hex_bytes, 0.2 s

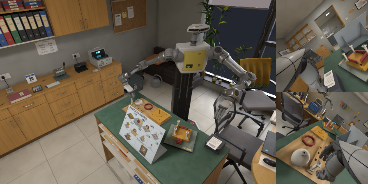R -124 1065 1490, 0 100 0, 65 0 -76, 39, tips 14 23 134, 25 78 135, 7 79 135, -11 43 71. L 603 951 1012, -29 91 -30, 62 42 66, 104, tips 9 10 133, 25 -112 135, 6 -113 135, -11 -113 131. Base. Camera 1183, -3 56 83, 100 5 0

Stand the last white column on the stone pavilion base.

8018028EC8008008009E1800800800800800800800800800800800800800800800800800800000800800800800800800800800800800800800800800800
